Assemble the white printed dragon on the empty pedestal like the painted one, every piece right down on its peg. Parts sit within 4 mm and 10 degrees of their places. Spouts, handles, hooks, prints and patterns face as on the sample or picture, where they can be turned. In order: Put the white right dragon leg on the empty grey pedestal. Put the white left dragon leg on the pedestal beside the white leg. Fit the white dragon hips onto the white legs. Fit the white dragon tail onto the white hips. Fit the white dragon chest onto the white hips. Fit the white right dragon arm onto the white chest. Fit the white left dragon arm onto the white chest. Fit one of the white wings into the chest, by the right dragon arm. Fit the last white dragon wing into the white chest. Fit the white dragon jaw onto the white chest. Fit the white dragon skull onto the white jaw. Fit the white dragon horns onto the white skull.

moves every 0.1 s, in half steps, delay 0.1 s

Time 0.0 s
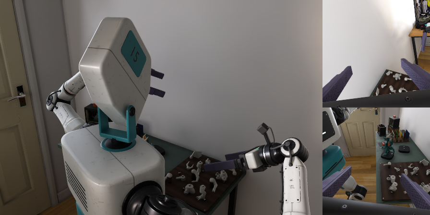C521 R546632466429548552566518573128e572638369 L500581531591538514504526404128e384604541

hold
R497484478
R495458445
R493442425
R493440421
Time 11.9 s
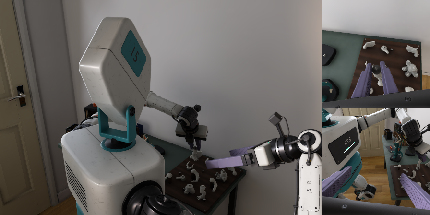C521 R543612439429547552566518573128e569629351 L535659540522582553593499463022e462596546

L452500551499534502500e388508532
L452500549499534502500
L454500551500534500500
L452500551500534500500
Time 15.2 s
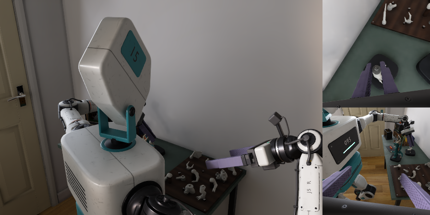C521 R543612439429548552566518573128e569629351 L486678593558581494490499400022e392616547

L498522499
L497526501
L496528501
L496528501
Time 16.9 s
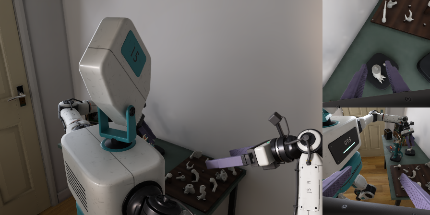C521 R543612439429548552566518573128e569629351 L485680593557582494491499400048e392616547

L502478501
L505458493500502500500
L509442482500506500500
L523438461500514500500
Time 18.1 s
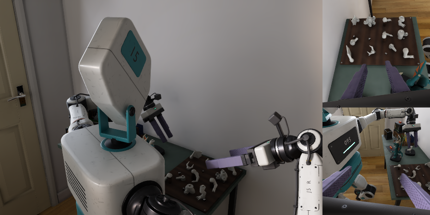C521 R543612439429548552566518573128e569629351 L506659556549582471450499414048e401612551

L553502407500532500500
L553500408498532499500
L553498408498532499500
L553500408501532498500
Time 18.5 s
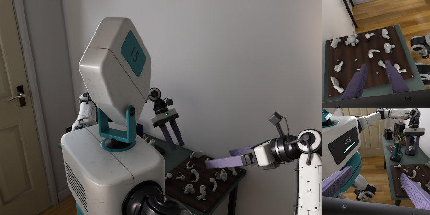C521 R543612439429548552566518573128e569629351 L518659535540582459430498429048e414610555

L553502408501530498500e579486505
L553506408498530499500e585488501
L552512410498530499500e589494496
L550522414500530500500
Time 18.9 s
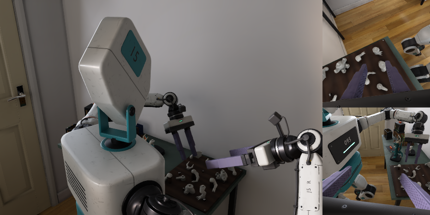C521 R543612439429548552566518573128e569629351 L529660515529582451415499448048e433607556

L550532416501528498500
L541542428501524498500
L529552451500516500500
L516548474500510500500
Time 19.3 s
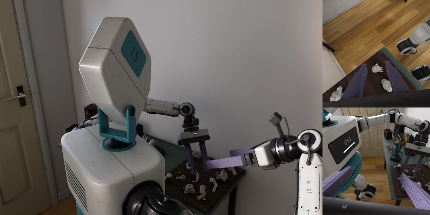C521 R543612439429548552566518573128e569629351 L539668497518582446406499466048e452609553

L505536491
L501522498
hold
hold
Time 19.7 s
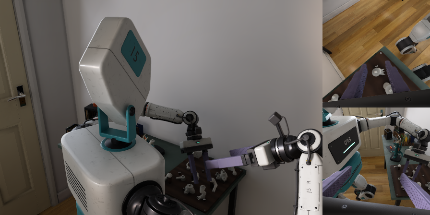C521 R543612439429548552566518573128e569629351 L540675495517582446405499469048e457613551

hold
L503510503499498497500
L505522504
L503528503499500497500
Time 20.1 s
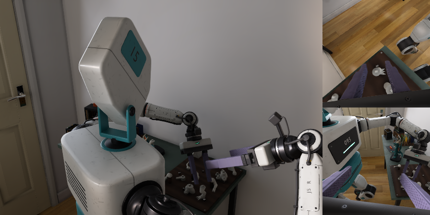C521 R543612439429548552566518573128e569629351 L541677496518582446405500468048e456614552

L502528501
L502522501
L500516500e504498499
Le500494500
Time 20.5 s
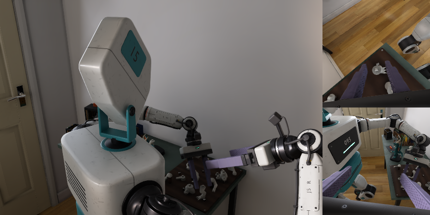C521 R543612439429548552566518573128e569629351 L541682496519582445405500468048e456617552

hold
L500500500
hold
L500500500500500500460
L500500500500500500460
L500500500500500500460
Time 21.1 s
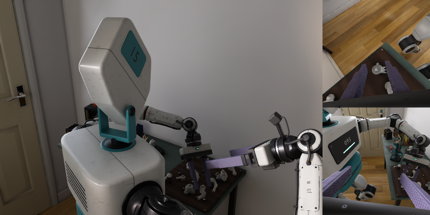C521 R543612439429548552566518573128e569629351 L541682496519582445405500468048e456616552

L500500500500500500468
hold
hold
hold
hold
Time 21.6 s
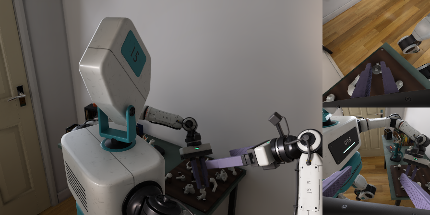C521 R543612439429548552566518573128e569629351 L541682496519581445405500468023e456616552

hold
L500494500
L500486500
L500476500
L500470500
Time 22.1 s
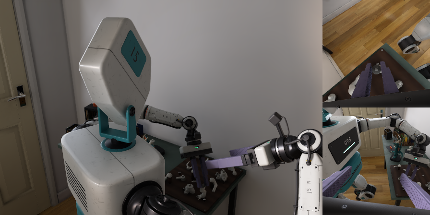C521 R543612439429548552566518573128e569629351 L541680496519582445405500468022e456616552

L500472500
L501480498
L501490498
L500496500
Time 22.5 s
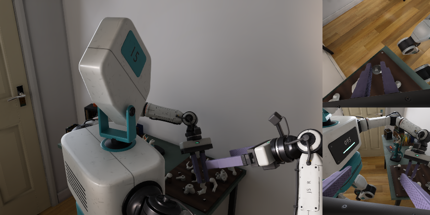C521 R543612439429548552566518573128e569629351 L541675496519582445405500468022e456613552

hold
hold
L497488503
L493474512500498500500
L483464530500496500500
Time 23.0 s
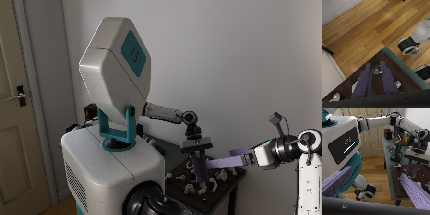C521 R543612439429548552566518573128e569629351 L541674496519582445405500468022e455613552

L471462551499494502500
L459468570499492502500
L452476580499492502500
L448486585499492502500e433492509
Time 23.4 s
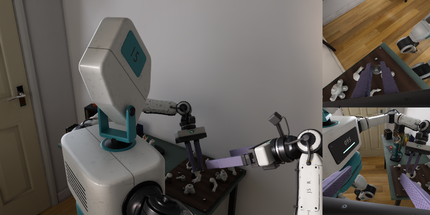C521 R543612439429548552566518573128e569629351 L535666507521582446407500464022e446610554

L448492590499492502500
L449496588499490502500
L447500587501490503500
L446502589501492503500
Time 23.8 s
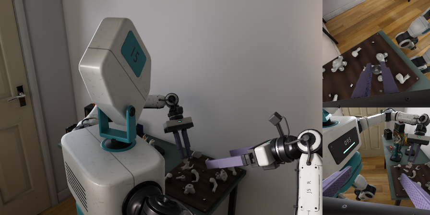C521 R543612439429548552566518573128e569629351 L523664526524581447410499457022e432610556

L449502588499492502500
L449502588499490502500
L449500588500490500500
L449500588502490501500e477498498
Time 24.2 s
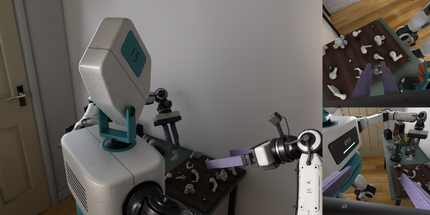C521 R543612439429548552566518573128e569629351 L513664544527581448413498452022e423612556

L446502589501490503500e485496499
L446502589499490502500e496500501
L449506588499490502500
L450514586501492503500
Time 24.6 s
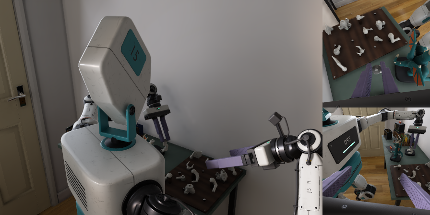C521 R543612439429548552566518573128e569629351 L500664566531581450417497444022e419612556

L453524581501492503500
L463538565502492501500
L475544544
L487538523502498501500
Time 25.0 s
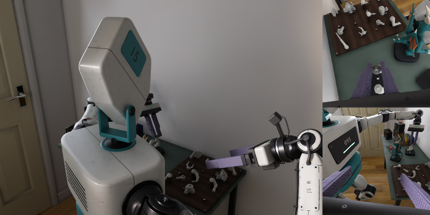C521 R543612439429548552566518573128e569629351 L490669584533581452421496439022e422614556

L498528506
L502516501
L500506500
L500502500
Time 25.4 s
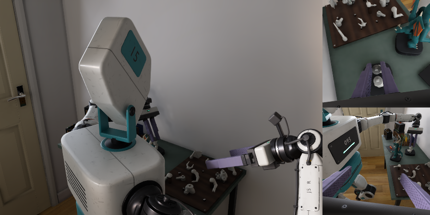C521 R543612439429548552566518573128e569629351 L489676587533582453421497438022e424617556

hold
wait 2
L500500500
L501504498498500499500
L499506497
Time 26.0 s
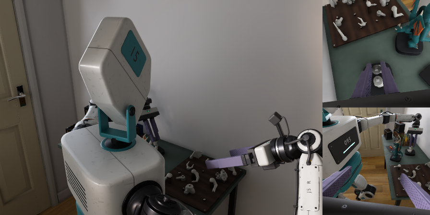C521 R543612439429548552566518573128e569629351 L489676587533582453421497438022e424617556

L500508500
L500508500
L500510500
L500512500
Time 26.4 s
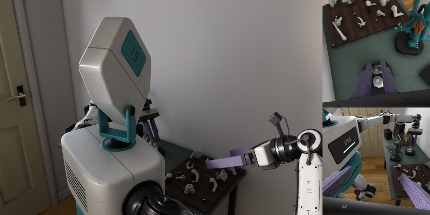C521 R543612439429548552566518573128e569629351 L489678586534581452421496438022e424617556

L500516500
L500518500
L500518500
L500518500
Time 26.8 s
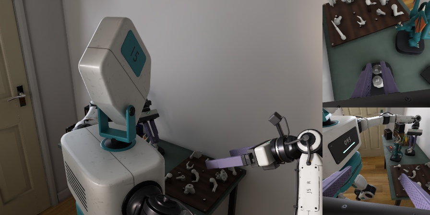C521 R543612439429548552566518573128e569629351 L489679586534581452421497438022e424618556

L500522500
L500502500
hold
hold
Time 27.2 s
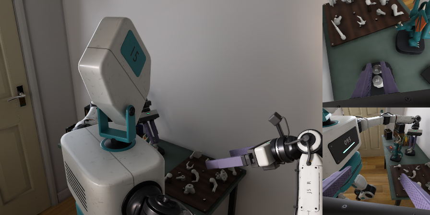C521 R543612439429548552566518573128e569629351 L489679586534581452421496438022e425618556

hold
hold
hold
L500502500500500500531
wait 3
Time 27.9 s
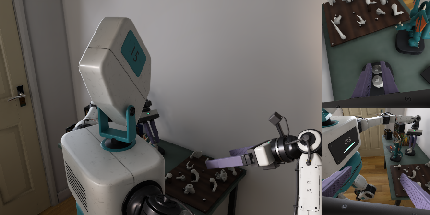C521 R543612439429548552566518573128e569629351 L489679586534581452421496438022e424618556

hold
hold
L500492500
L500478500
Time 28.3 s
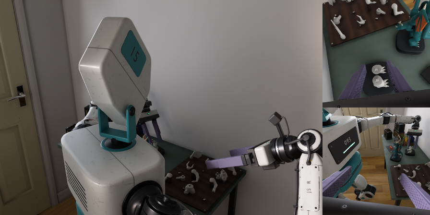C521 R543612439429548552566518573128e569629351 L489680586534581452421496438053e424618556

L504458495500498500500
L510442484500496500500
L519436466500492500500
L531438443500488500500
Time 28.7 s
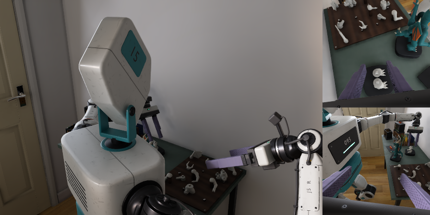C521 R543612439429548552566518573128e569629351 L489673586534581453422496437053e422615556

L540448425500484500500
L543460418501484498500
L546470415501482498500
L547478411498482499500
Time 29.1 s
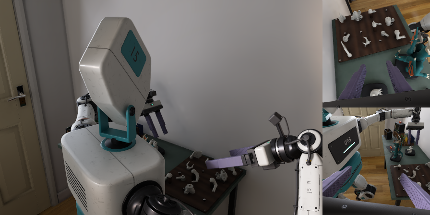C521 R543612439429548552566518573128e569629351 L496661572538582457429497430053e410613554

L549484412499482497500
L549492412501480498500e487494495
L548498409500480500500e496492499
L548504409500482500500e506494502
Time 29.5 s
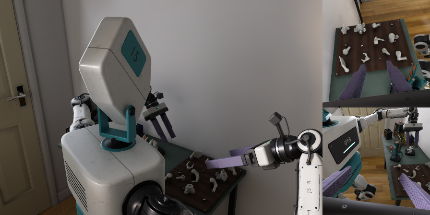C521 R543612439429548552566518573128e569629351 L508656550545582465441498419053e406612553

L549512412500482500500e515494505
L549516413499482497500
L546524415499482497500
L543534416500482500500
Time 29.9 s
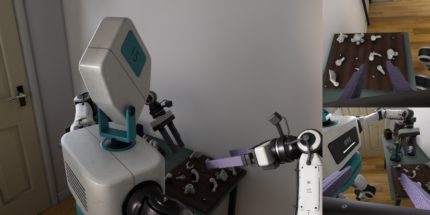C521 R543612439429548552566518573128e569629351 L518658530550582473453499412053e410611554

L542546420500482500500
L539556427500484500500
L531564445500488500500
L519566466500492500500e541514504
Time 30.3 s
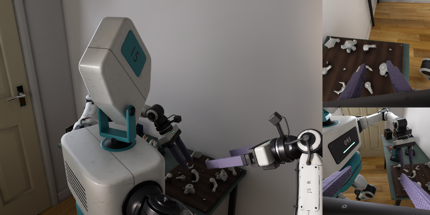C521 R543612439429548552566518573128e569629351 L527668512553582480465500406053e423611556

L508556484e523514502
L502538494499498497500e509514499
L500524500
L499510502500500500500
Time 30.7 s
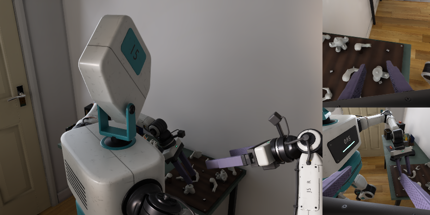C521 R543612439429548552566518573128e569628351 L530680507554582482469500405053e429614557

hold
hold
L500498500
hold
L500500500
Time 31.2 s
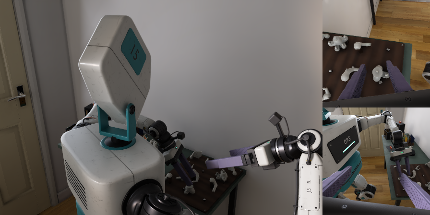C521 R543612439429548552566518573128e569628351 L530681507554582482469500405053e429614557

L500510500
L499520502
L499524502
L500526500
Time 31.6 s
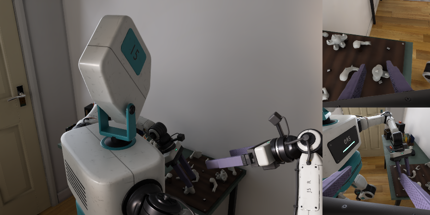C521 R543612439429548552566518573128e569628351 L530684507554582482469500405053e429615557

L501522498
L500516500
L498508499
hold
